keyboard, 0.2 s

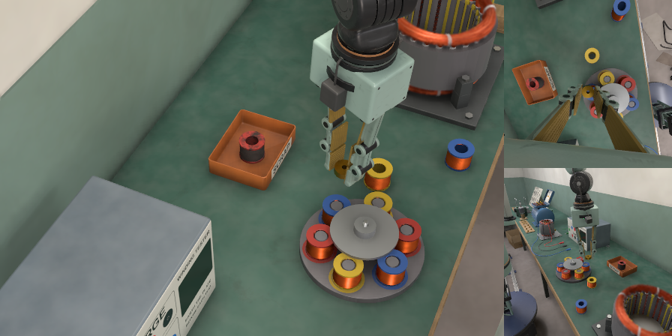R 139 943 875, -2 100 6, 66 6 -75, 31. Camera 1066, -1 74 68, 100 1 0

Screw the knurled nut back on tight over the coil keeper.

> d7 r5 s19 q16 l1 x10
